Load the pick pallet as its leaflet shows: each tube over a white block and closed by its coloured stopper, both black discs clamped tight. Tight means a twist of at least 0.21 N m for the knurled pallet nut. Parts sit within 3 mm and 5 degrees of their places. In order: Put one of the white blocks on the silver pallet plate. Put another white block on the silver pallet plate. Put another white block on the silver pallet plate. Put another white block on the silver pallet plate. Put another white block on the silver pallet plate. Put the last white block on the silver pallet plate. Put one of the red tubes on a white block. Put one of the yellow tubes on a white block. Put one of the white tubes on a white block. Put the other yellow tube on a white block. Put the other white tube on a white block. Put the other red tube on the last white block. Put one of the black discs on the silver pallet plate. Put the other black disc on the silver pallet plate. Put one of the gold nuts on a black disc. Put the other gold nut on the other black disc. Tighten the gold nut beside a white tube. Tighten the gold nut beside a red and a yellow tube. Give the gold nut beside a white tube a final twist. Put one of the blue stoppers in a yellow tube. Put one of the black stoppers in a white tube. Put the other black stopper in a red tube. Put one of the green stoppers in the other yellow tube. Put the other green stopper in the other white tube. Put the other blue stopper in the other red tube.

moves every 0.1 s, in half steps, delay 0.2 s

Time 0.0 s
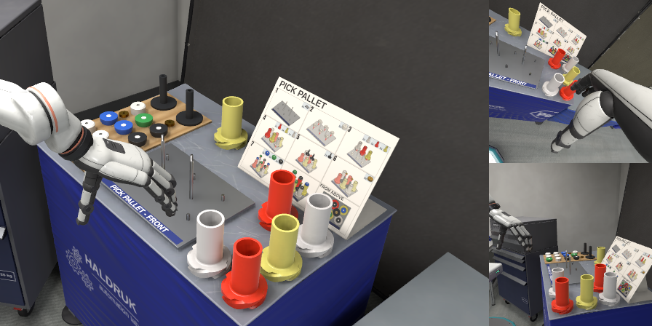C536 R453689467500600501591500542136t521485675i530648677m506649678r482650673l460647646e324616467

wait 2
Ri501500500m501500500r500485502l500497502
Ri503500500m502500500r501441491l502469509
Ri503500500m503500500r502417458l509424494
Rr503432425l510415454
Rr502471436l506448436
Rr501495468l501487452
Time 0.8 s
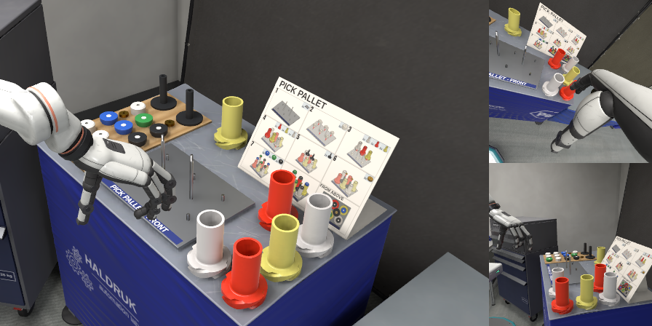C536 R453689467500600501591500542136t521485675i533648677m509649678r484561627l468567636e324616467

R500500500r501500493l500502483
Rr501500497l501500495
R500492500l501500497
R500478500l501500497
R497462499
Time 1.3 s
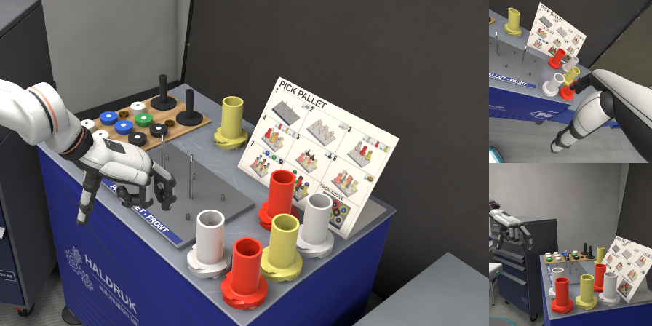C536 R453689467500600501591500542136t521484675i533648677m509649678r486557594l470554588e324616467

R497448499l500501498
R500444500
R500448500
R500460500
R500472500
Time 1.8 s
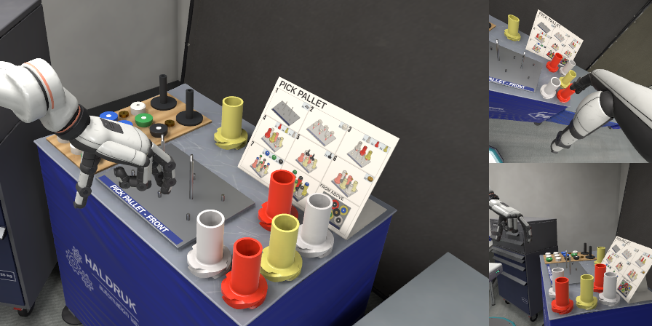C536 R453677467500600501591499542136t521484675i533648677m509649678r486557594l470555585e324616468

R500484500
hold
hold
hold
B504502500
B516506500
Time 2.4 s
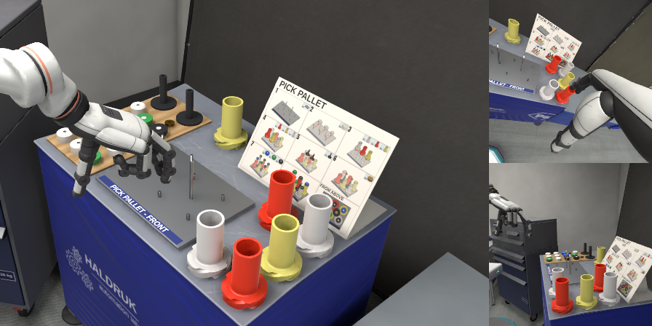C536 R453672467500600501591500542136t521484675i533648677m509649678r486557594l470555585e324616467

B530511500
B542516500
B548518500
B550519500
R499498498 B547518500
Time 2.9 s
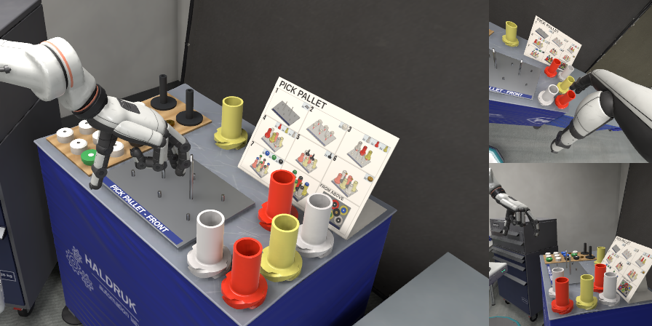C536 R462672476500600501591499542136t521484675i533648677m509649678r486557594l470555585e333616476

B538514500
B525509500
B511504500
hold
hold
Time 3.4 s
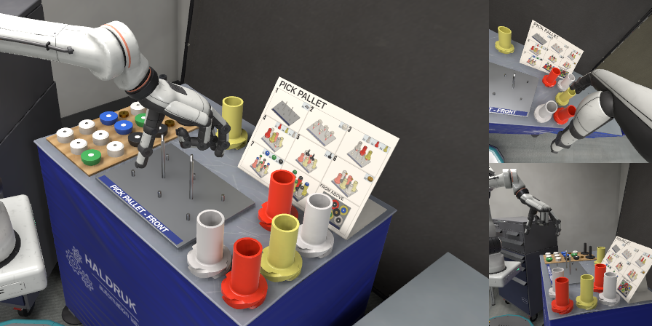C536 R480672494500600500591500542136t521484675i533648677m509649678r486557594l470555585e350616494

hold
hold
hold
hold
hold
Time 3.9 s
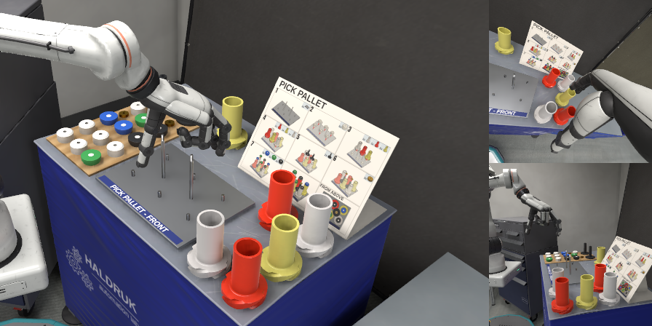C536 R479672493500600501591500542136t521484675i533648677m509649678r486557594l470555585e350616494

R500506500e500506500
R500518500e500518500
R500530500e500532500
R499540498e500540500
R497548499e498542501
R498548501e498542501
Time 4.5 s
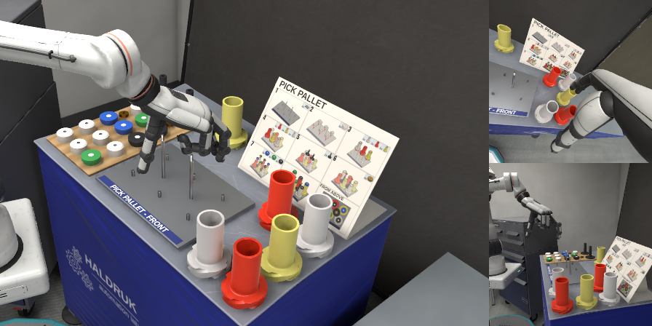C536 R479677493500600501591500542136t521484675i533648677m509649678r486557594l470555585e350620494

R500544500e500542500
R500542500e500542500
R500542500e500542500
R498540501e500542500
R498538501e500542500
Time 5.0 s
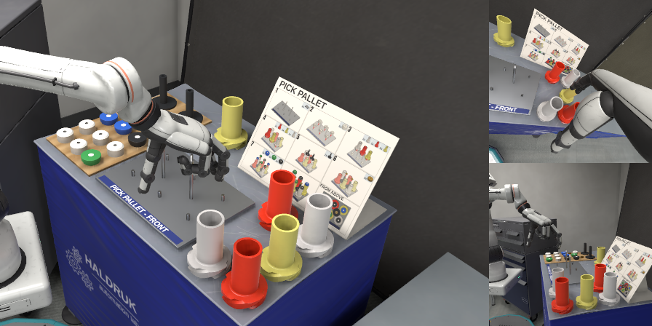C536 R479691493500600501591500542136t521484675i533648677m509649678r486557594l470555585e350634494

R500542500e500542500
R500540500e500540500
R499542498e500540500
R499538498e500540500
R500540500e500542500
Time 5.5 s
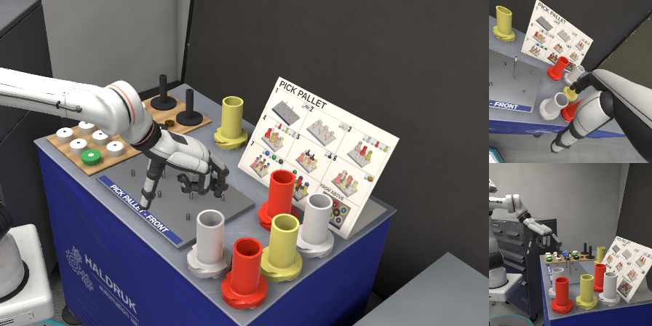C536 R479701493500600501591500542136t521484675i533648677m509649678r486557594l470555585e350643494

R500536500e500542500
R498530501e500542500
R498518501e500532500
R500506500
hold
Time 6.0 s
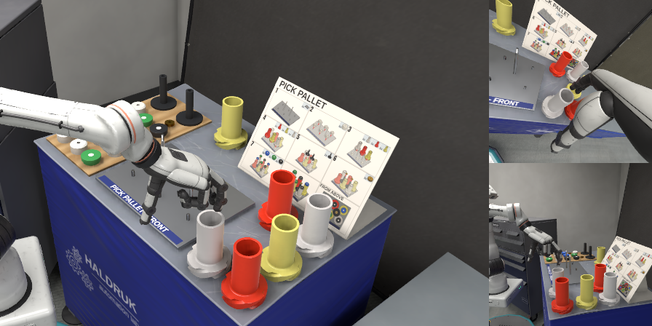C536 R479711493500600501591500542136t521484675i533648677m509649678r486557594l470555585e350656494

hold
hold
hold
R498484501t500503501i501494501m500497500
R494466507t500508501i501488501m500491500
R483458528t500512501i500486500m500488500
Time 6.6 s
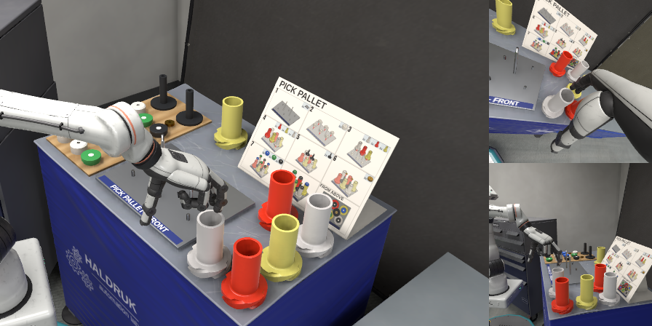C536 R479711493500600501591500542136t521484675i533648677m509649678r486557594l470555585e350656494

R470460552500502500500t500512500i500489500m500488500
R457484574500504500500t500511500i500489500m500488500
R447508588500504500500t500512500i500487500m500488500
R446522590500504500500t500513500i500488500m500488500
R446522590502504499500t500512500i500488500m500488500
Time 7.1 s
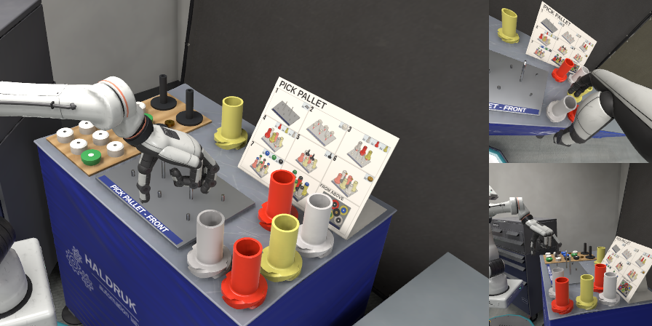C536 R473703504500600501591500540109t521500677i534629678m509633678r486557594l470555585e343657493

R449520583503504501500t500511500i500495500m500488500
R471510549t500510500i500495500m500495500
R491502516t500503500i500497500m500495500
Rt500503500i500497500m500496500
R501500497m500498500
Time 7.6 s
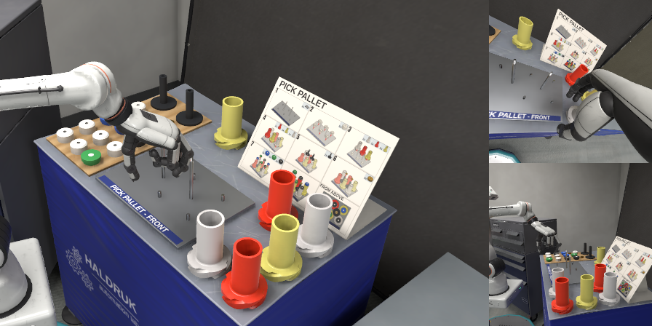C536 R460708525500600500593500537074t522519677i534614678m509615678r486557594l470555585e332661484

Rt500510499i500495499m500495499r499501497l501501497
Rt500501500i500499500m500499500r499500500l501500500
Ri500501500r500500501
R498500507
R493500522
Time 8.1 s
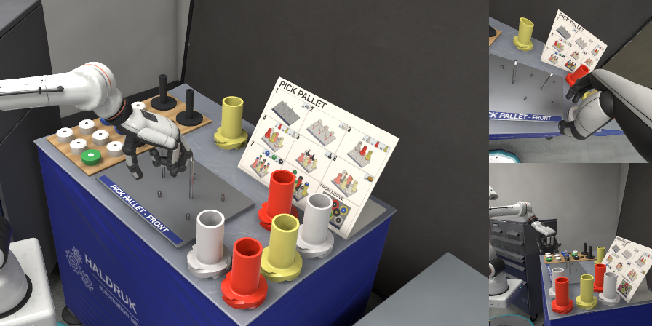C536 R460708525499600501593500537061t522526676i534608678m509609677r486557592l470556583e332661484

R488502543500502500500
R483504564
R477506583500504500500
R473506593500504500500
R470506597502504499500
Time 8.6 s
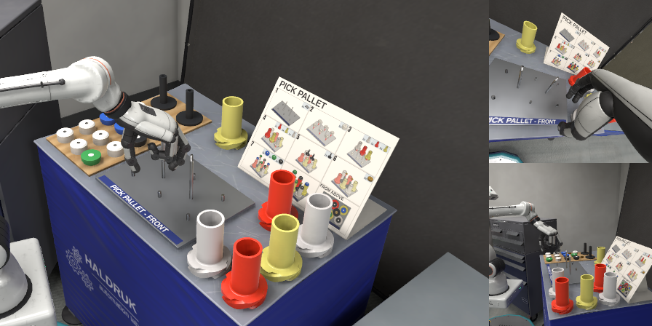C536 R457709537499600500593501536067t521522677i534611678m509610678r486557594l470555585e335661478

R468506597502506499500
R463504597502506499500
R460506594503504501500
R456506593503504501500
R453508592503506501500
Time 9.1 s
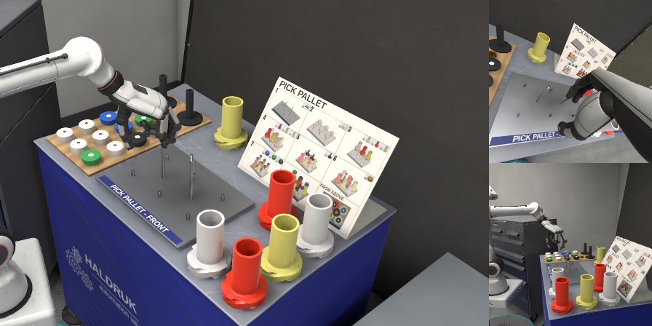C536 R449711561500600499595500530067t521522677i534611678m509610678r486557594l470555585e345659474

R450506589503506501500
R445506588501506502500
R443506583501506502500
R440508580503504503500
R437506579503504503500
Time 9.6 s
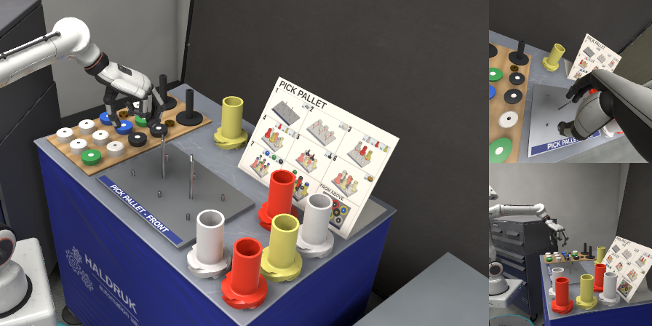C536 R435713586501600499597500524067t521522677i534611678m509610678r486557594l470555585e357656481

R435506579501506502500
R432508576501504502500
R429512573501504502500
R432524565501504502500
R440544558501502504500
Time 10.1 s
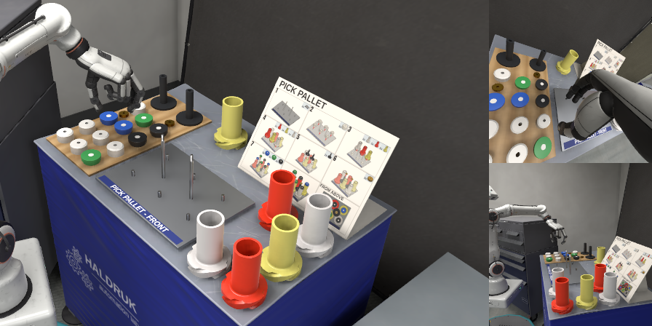C536 R415715611500600499598500518067t521522677i534611678m509610678r486557594l470555585e364656500

R455566544503502503500
R472584527
R487584511
R496572501
R501556497
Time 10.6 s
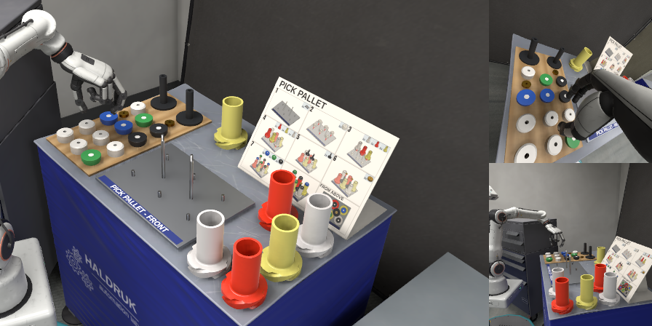C536 R403729623500600500599500515067t522522677i534611678m509610678r486557594l470555585e364657510

R503538497
R501522497
hold
R501500497500500500500
hold
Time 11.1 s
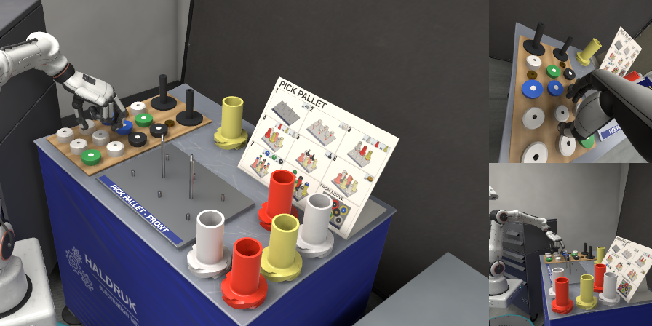C536 R402743624499600500599501515067t521522677i534611678m509610678r486557594l470555585e364658512

R501498497
hold
hold
R500496496
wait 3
R501512502t500503500i500498500m500497500
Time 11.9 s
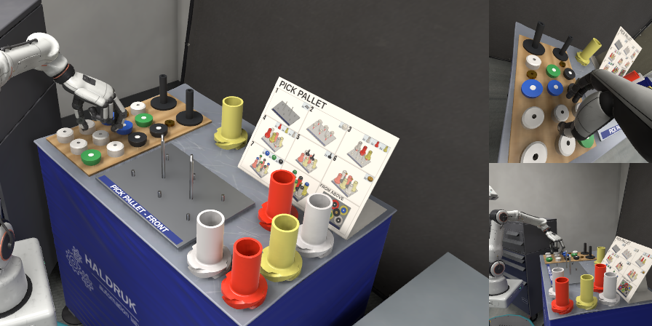C536 R402743623499600500599500515067t521522677i534611678m509610678r486557594l470555585e364658511

R501524504t500505500i500495500m500495500
R501534502m500495500
R500536500t500504500i500495500m500495500
R499530498t500504500i500495500m500495500
R499518498t500504500i500496500m500495500
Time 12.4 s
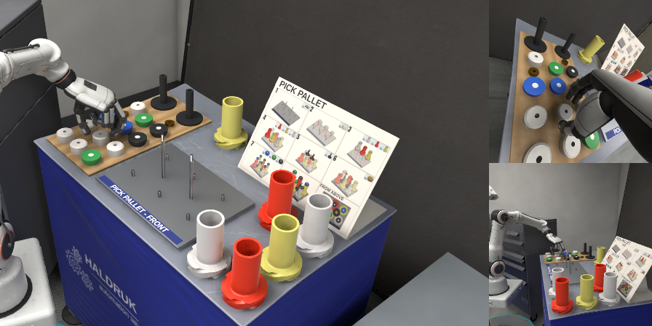C536 R402749624499600500599501515058t522527677i534606678m509605678r486557594l470555585e364658513

R501508497t500504500i500496500m500495500
R501502497t500504500i500496500m500495500
Rt499500500i500496500m500495500
Ri500496500m501500500
Ri500495500
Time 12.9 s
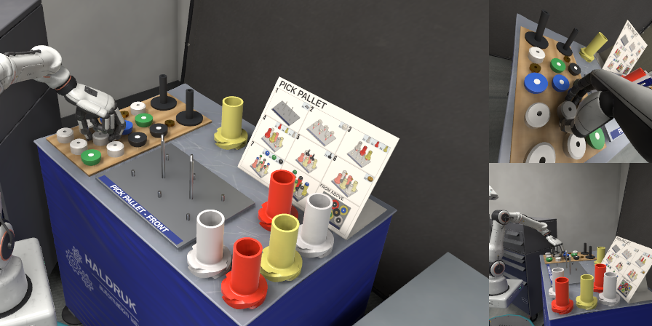C536 R402753624499600500599500515046t522531677i534599678m509598678r486557594l470555585e364658515

Rt500502500i500501500m500499500
Rt501514498i499496499m499492498r500500498l500501498
Rt502527494i499490497m499487496r500500496l500500496
Rt503535490i498484496m499483494r500500496l501500496
Ri498484496r500500496l501501496
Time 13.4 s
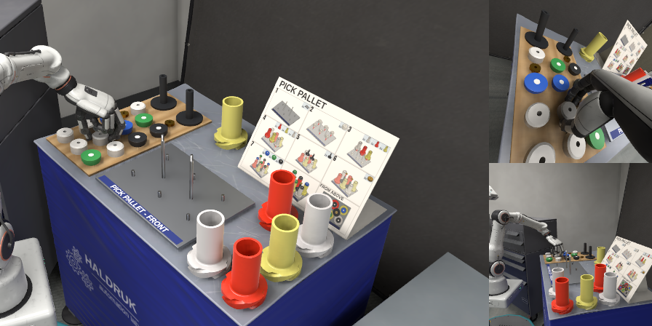C536 R402753624499600500599501515044t521532677i533597678m509597678r486557592l470556583e364658515

R499494498i498483495m500482493r500500496l501501496
R499480498r500501496
R501464497r500501496l500501497
R509446495498494501500r499501496l500501497
R521432492498488501500
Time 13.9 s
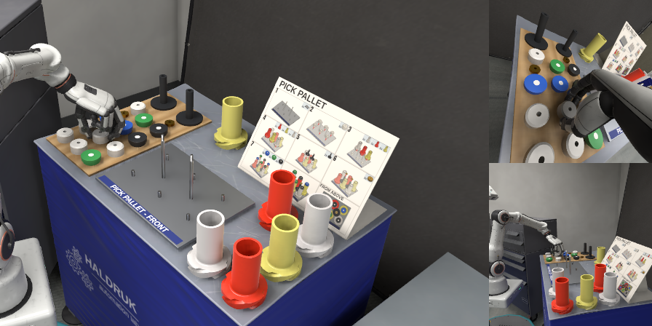C536 R402750624500600500599500515042t522533676i534596678m509597678r486557586l470557577e364658514

R546436481500482500500i497483496r499501497l500501497
R570450470501476502500
R585470464501472502500
R592488462502472499500r500502499l500501499
R594498461501470497500
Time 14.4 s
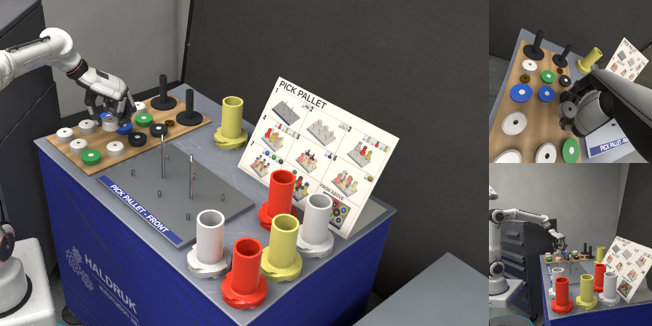C536 R414736620498600499595502532042t522533676i534596678m509597678r486558581l469558573e365656505

R594498461501468497500
R593498463502470499500r500502499
R594500461502472499500
R591504462504474499500
R581510466503478497500
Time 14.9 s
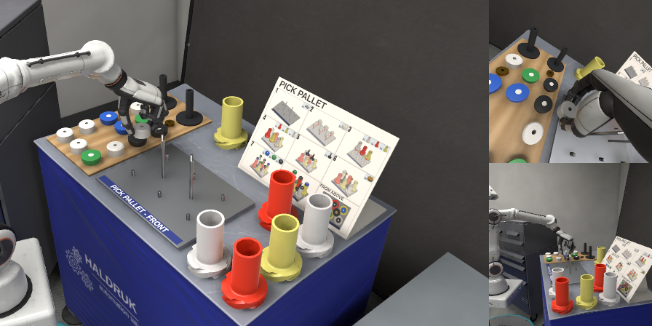C536 R440735610498600499581502558042t522533676i534596678m509597678r486561580l469559572e366656498

R562526473501482497500
R539540484502488499500
R518538491502492499500
R504528494
R499512496501498497500
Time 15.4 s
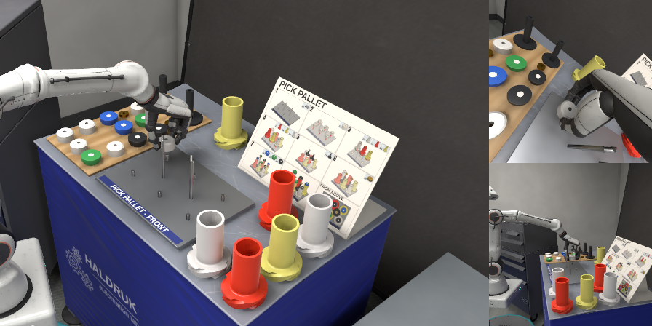C536 R457742604498600500569501572042t522533676i534596678m509597678r486561579l469559572e370656500

R499502498
hold
R499498498
hold
hold
R497498499
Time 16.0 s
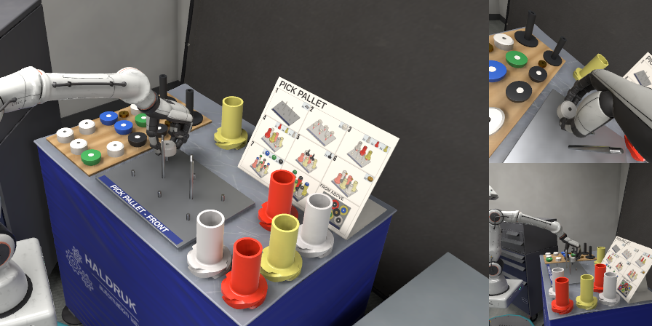C536 R457744603499600501568500573042t522533676i534596678m509597678r486561579l469559572e371656500

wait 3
R499500496
R499502496
R500504496
R501506497
R499508498t501533491m499482494
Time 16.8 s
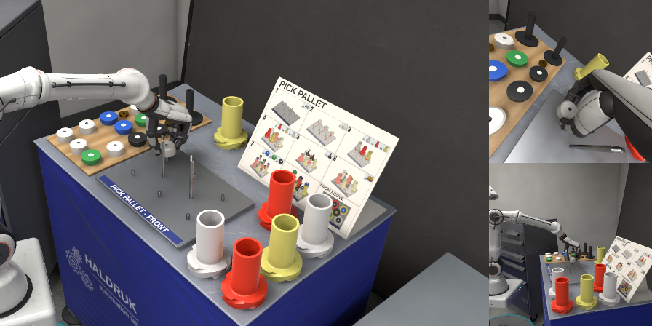C536 R457745603499600501568500573042t522533676i534596678m509597678r486561579l469559572e371656500

R499510498
R499510498
R499508498
R499508496
R499508496
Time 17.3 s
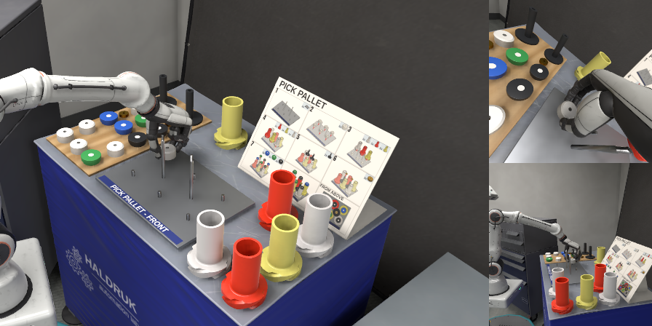C536 R457748603499600501568500573042t521533677i534596678m509596678r486561579l469559572e371656501

R499508498
R499508498
R499508498
R499508498
R499508498
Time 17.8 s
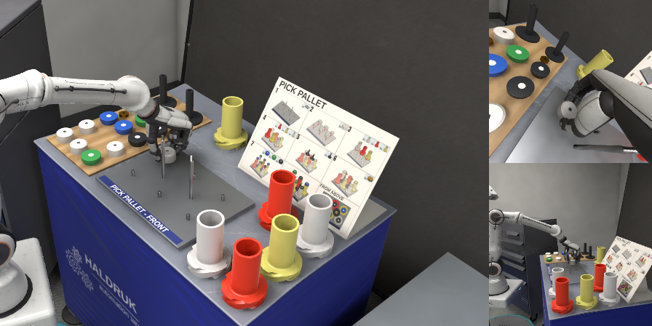C536 R457750603499600501568500573042t521533677i534596678m509596678r486561579l469559572e372656501

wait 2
Rt501517496i499492498m500491497
R499500498t500499500i500499500m500499500
R499498498i500501500m500501500
R499494496t500499500i500502500m500502500
R499480496t500499500i500502500m500502500
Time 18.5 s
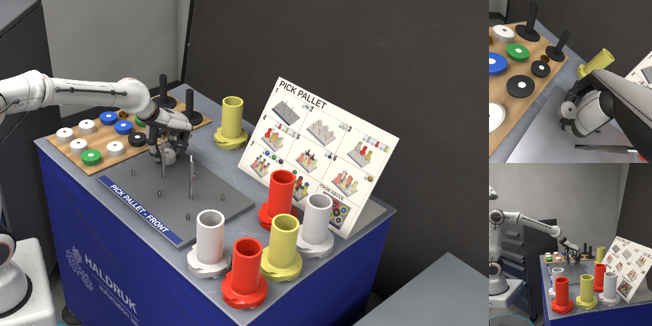C536 R457751603500600501568500573045t521531677i534596678m509597678r486561579l469559572e372656502

R499462498t500498500i500502500m500502500
R489438500t500493500i500508500m500509500r500497504l501497503
R473424501t500491500i500512500m500512500r500496505l501496505
R442436504t501494500m500509499r500497509l501498508
R411464507498502501500i500504500r500499507l501499506
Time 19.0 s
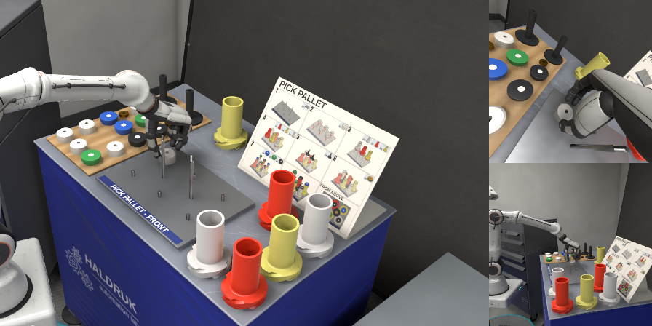C536 R455741603499600501568500573057t521526677i534604678m509605679r486559582l469557574e369656498

R395488509r500500506l501499504
R391498510l500500502
R391504510499502503500r500500503l500500503
R391506510r500500503
R391506510
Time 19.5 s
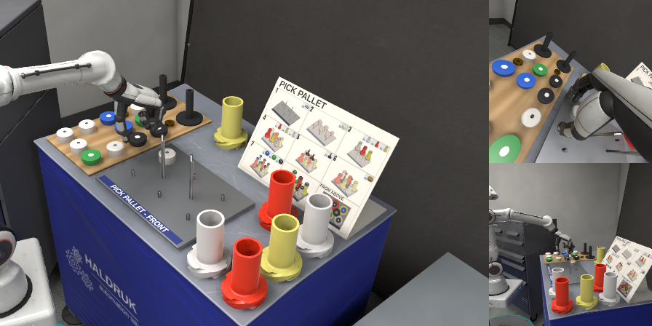C536 R433735606500600500569500572068t522522677i534611678m509611678r486557591l470555582e361655489

R391506510499500503500
R393506510
R397508510
R415516508500500504500
R438526506
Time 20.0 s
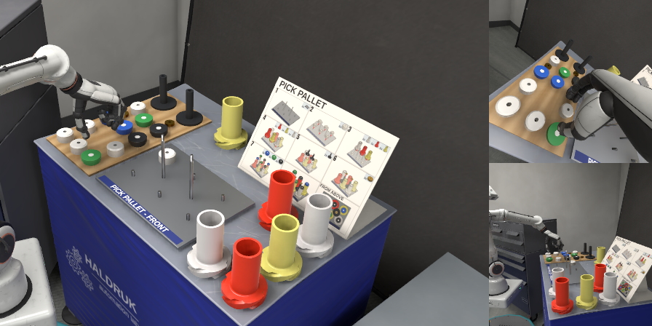C536 R403736609500600500571500571068t522522677i534610678m509611678r486557594l469555584e360656482

R465532502499500503500
R485528499
R497516499
R501504497501500502500
R501500497
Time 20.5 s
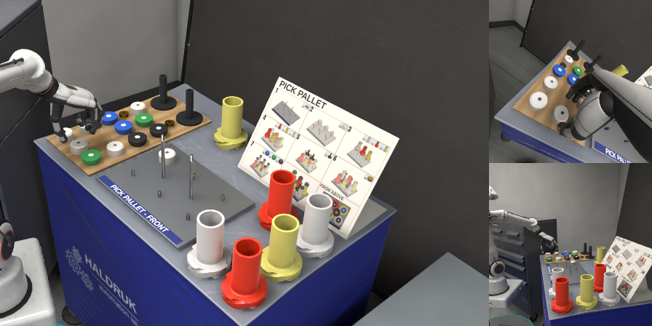C536 R388743610500600499571501570068t522522677i534610678m509611678r486557594l470555584e362656483

hold
hold
hold
R502498499
hold
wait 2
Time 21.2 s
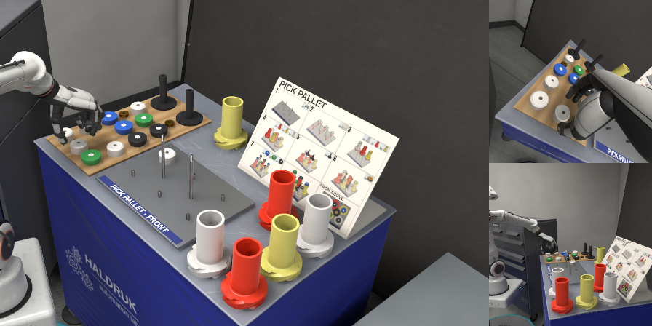C536 R388744610499600499571501570068t522522677i534610678m509611678r486557594l470555584e362656483

R501512497t500505500i500495500m500495500
R501524497
R501532497t500505500i500494500m500495500
R501534497t500504500i500494500m500495500
R501528497t500504500i500494500
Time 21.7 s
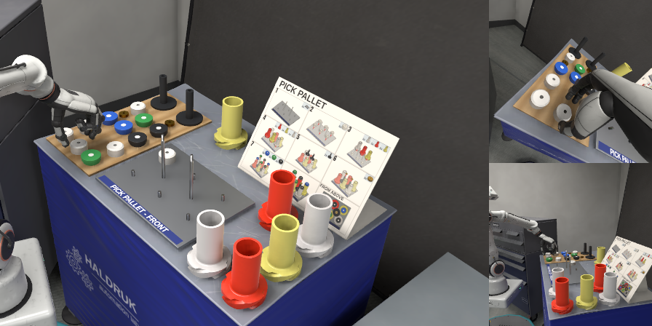C536 R388747610499600499571501570059t522526677i534606678m509606678r486557594l470555584e362656484

R501518497t499504500i500494500m500496500
Rt499505500i500494500m500496500
R499502498t500505500i500498500m500496500
R499500498t500500499m500496501
Ri500500499m500496500
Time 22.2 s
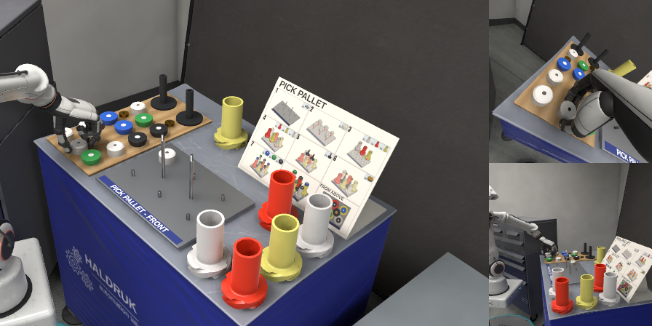C536 R389753610499600499571501570047t521531677i534598679m509600678r486557594l470555584e362655485

Rt501513497i499492498m500496498r500500498l501500499
Rt502528494i498486497m500491496r500500496l501501496
Rt503537491i498482496m500487495r500500496
Rm500486495r500500496l501501496
R501496497r500500496l501501497
